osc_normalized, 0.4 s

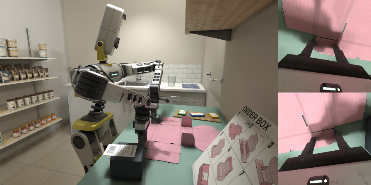R 340 -173 15, 0 6 -100, 4 -100 -6, 65. L 326 128 14, 0 -6 -100, 5 -100 6, 64. Base. Camera 539 -848 405, -30 93 -20, 95 31 0

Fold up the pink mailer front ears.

[-0.003, 0.025, 0.097, 0.000, 0.000, 0.000, -0.17, 0.000, -0.027, 0.097, 0.000, 0.000, 0.000, -0.16, 0.000, 0.000, 0.000]
